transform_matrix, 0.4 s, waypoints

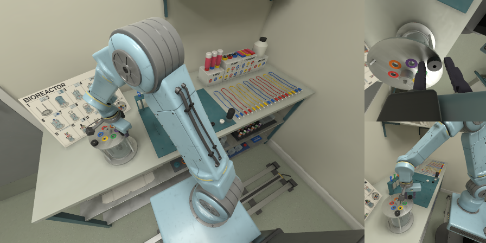R 463 232 192, 1 0 -100, -86 -51 0, 36. Base. Camera 8 151 710, 56 -28 -78, -45 -90 0
matrix: 0.512 -0.859 0.005 0.463 -0.859 -0.512 -0.003 0.232 0.005 -0.003 -1.000 0.192; gripper: 0.036
base: 0.000 0.000 0.000

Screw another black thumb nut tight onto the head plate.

matrix: 0.993 -0.115 0.005 0.450 -0.115 -0.993 0.002 0.239 0.005 -0.003 -1.000 0.192
